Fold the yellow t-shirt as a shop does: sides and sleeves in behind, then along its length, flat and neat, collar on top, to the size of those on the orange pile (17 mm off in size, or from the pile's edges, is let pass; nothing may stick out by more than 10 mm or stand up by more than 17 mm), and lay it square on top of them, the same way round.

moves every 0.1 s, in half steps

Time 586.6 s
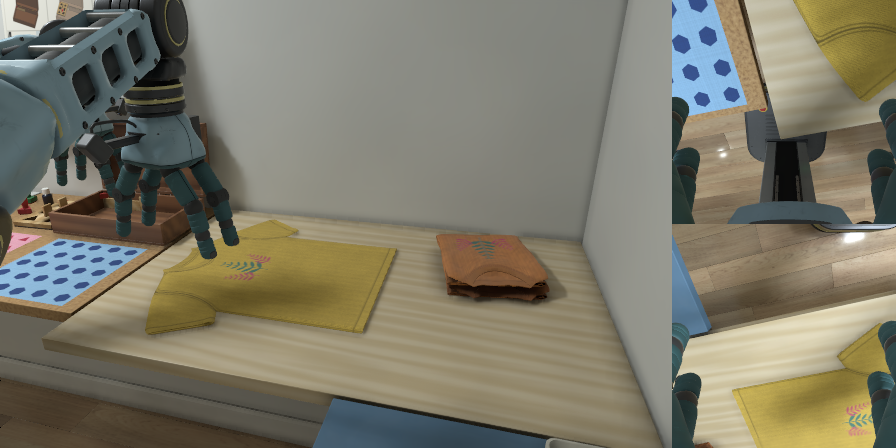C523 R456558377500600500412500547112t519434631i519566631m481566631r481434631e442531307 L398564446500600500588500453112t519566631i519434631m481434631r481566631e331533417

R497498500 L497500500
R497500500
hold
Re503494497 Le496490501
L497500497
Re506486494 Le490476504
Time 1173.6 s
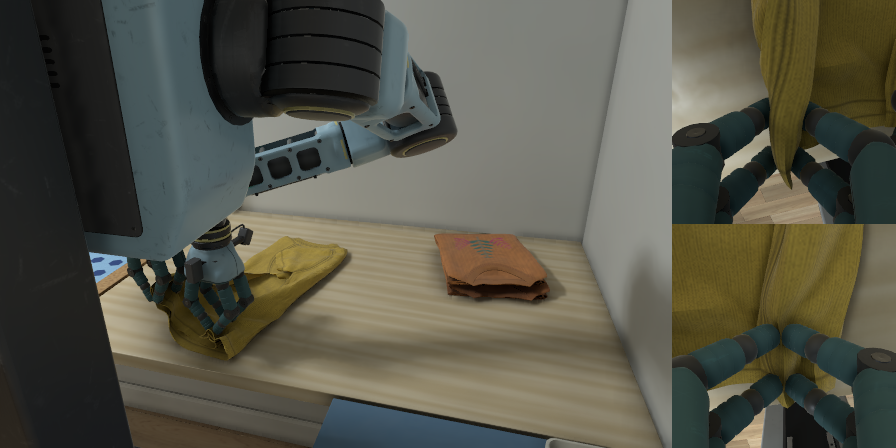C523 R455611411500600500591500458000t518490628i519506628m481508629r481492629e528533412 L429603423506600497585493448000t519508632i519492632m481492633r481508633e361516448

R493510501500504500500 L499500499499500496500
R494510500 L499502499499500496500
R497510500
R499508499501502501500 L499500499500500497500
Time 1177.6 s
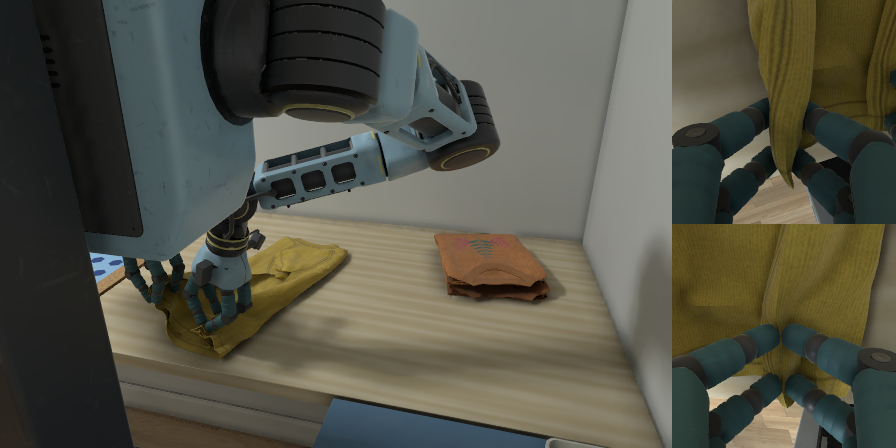C523 R452611412473596511585529456000t518490629i519506628m481507629r481492629e540535404 L428604423515599494585484449000t519508632i519492632m481492633r481508633e354516444

R507526496500500500500 L496500499499500496500
R507520496496500487500e480500514 L496500499499500496500
R504512496493500482500 L497500500499500496500
R503506497492500480500 L499500499499500496500
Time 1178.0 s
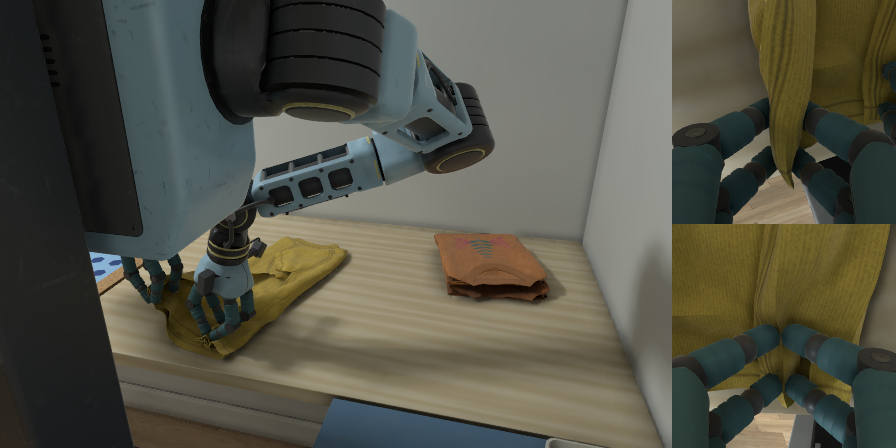C523 R453614412478597509586524456000t518490629i519506628m481508629r481492629e538536405 L428604423517598493584482449000t519508632i519492632m481492633r481508633e352516443

R500502497495500483500 L499500499
R500500497494500486500 L499500499500500497500
R501500499496500487500
R501500499497500489500 L500500497500500497500
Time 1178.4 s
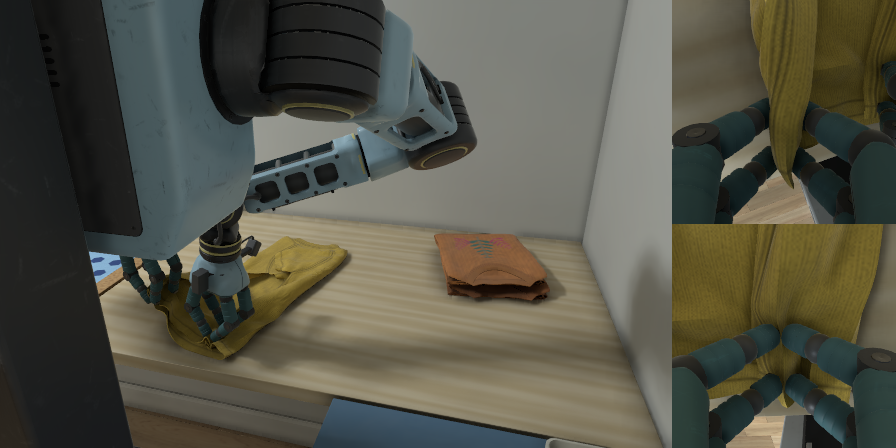C523 R454614412488599505588513455000t518490628i519506628m481508629r481492629e533536408 L427604423519598493584480449000t519508632i519492632m481492633r481508633e351516443

R501498499497500491500
hold
hold
R500500497
hold
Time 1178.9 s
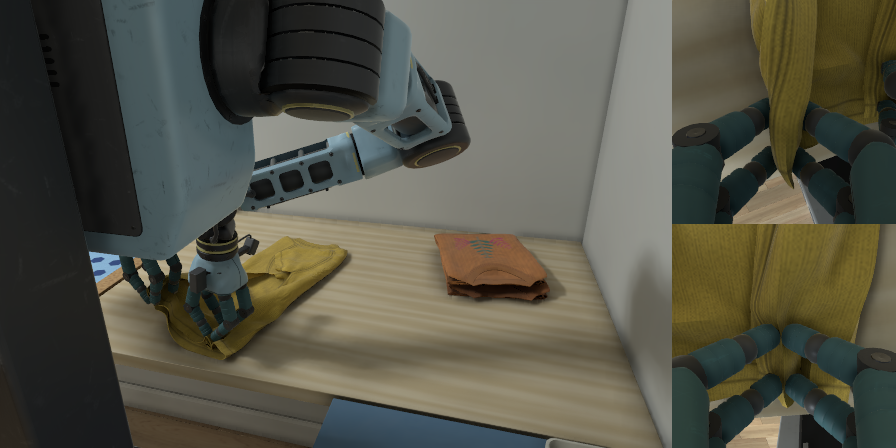C523 R454614412490599504589510455000t518490628i519506628m481508629r481492629e532535409 L427604423519598493584480449000t519508632i519492632m481492633r481508633e350516442

hold
hold
R499500499500500497500t500523486i500466474m500465473r500535473
R497502500497500494500t500516491i500475484m500474483r500526483
R497502500496500490500t500502499i500495497m500494496r500506496
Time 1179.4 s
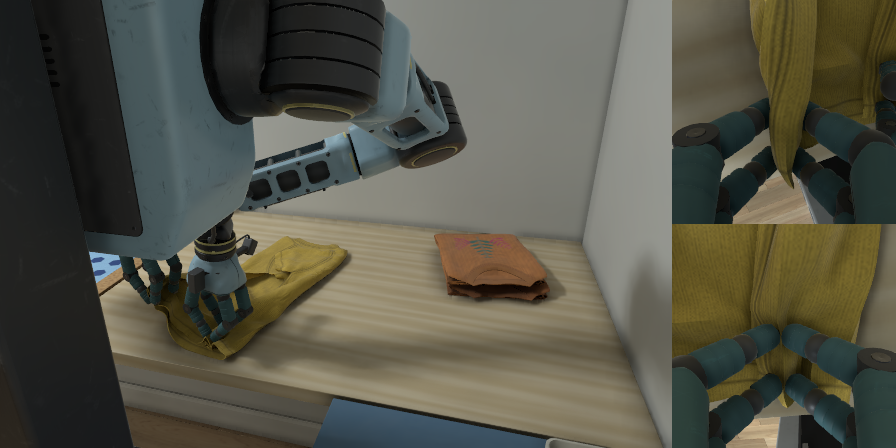C523 R453615412492600503589508455000t518490628i519506628m481508629r481492629e531536409 L427604423519598493584480449000t519508632i519492632m481492633r481508633e350516442

R494502500496500490500t500491502i500512502m500510502r500490502
R494500500497502491500t500489503i500515503m500513503r500487503
R493500501499500493500t500489503i500515503m500514503r500486503
R494500500499500493500t500496501i500507502m500507501r500493501
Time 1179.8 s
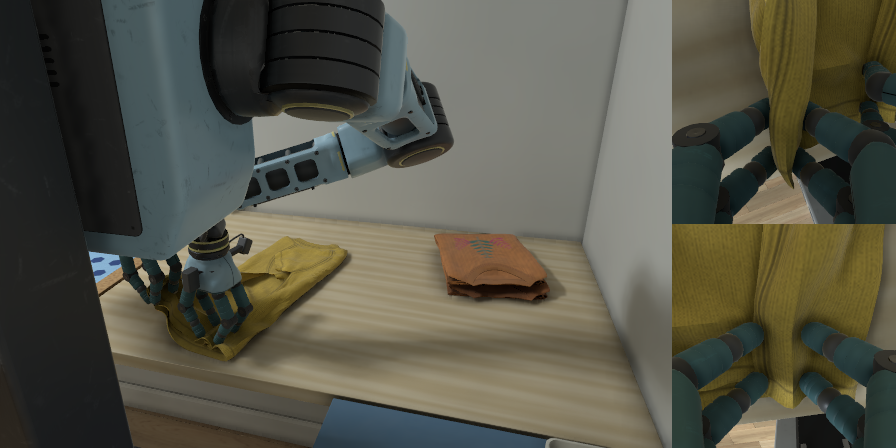C523 R452615412498600501589502454025t518479631i519520631m481520631r481480631e527536411 L427604423519598493584480449000t519508632i519492632m481492633r481508633e350516442

R494500500m500502500r500498500
R494500500499500496500r500501500
R494500500i500499500
R494500500
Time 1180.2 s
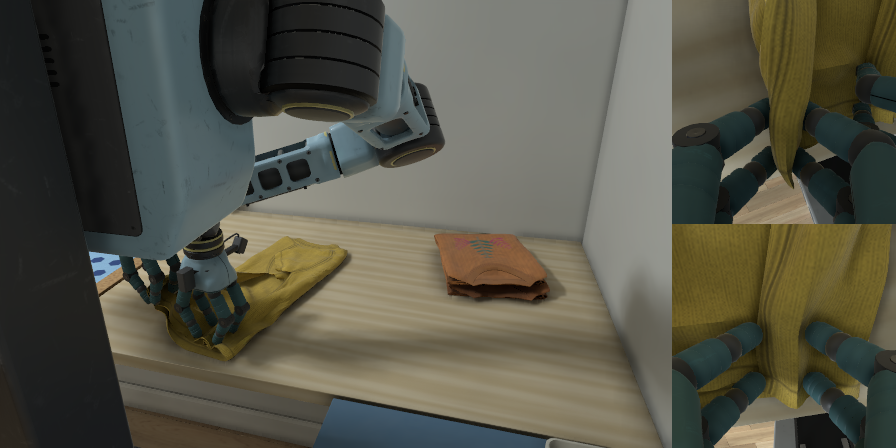C523 R452615412500600500589500454025t518479631i519521631m481521631r481479631e524536412 L427604423519598493584480449000t519508632i519492632m481492633r481508633e350516442

hold
hold
hold
R501494499
R503488497
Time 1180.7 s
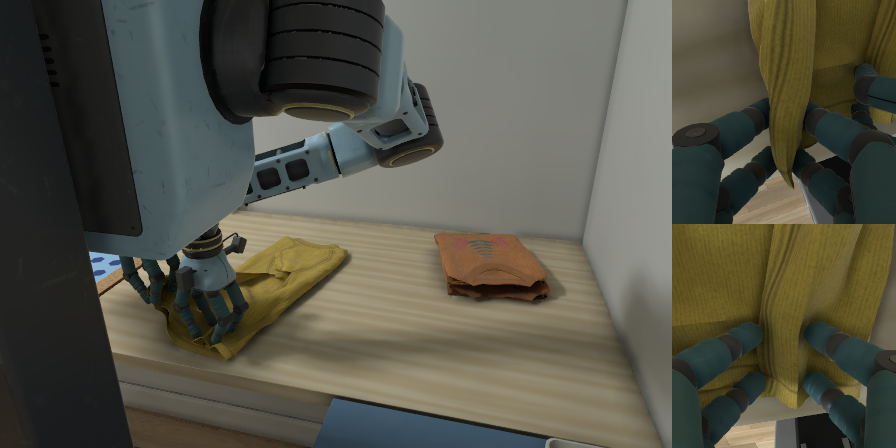C523 R451615413500600500589500454025t518479631i519520631m481521631r481480631e524536412 L427604423519598493584480449000t519508632i519492632m481492633r481508633e350516442

R507486496
R511486494
R516490493
R517494492
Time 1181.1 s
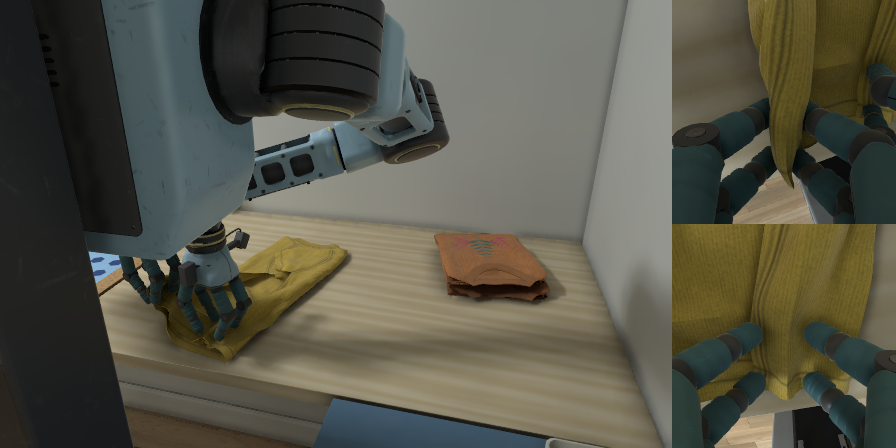C523 R453612412500600500589500454025t518479631i519520631m481521631r481480631e526535412 L427604423519598493584480449000t519508632i519492632m481492633r481508633e350516442

R516502490
R513510493
R507514496
R503514497
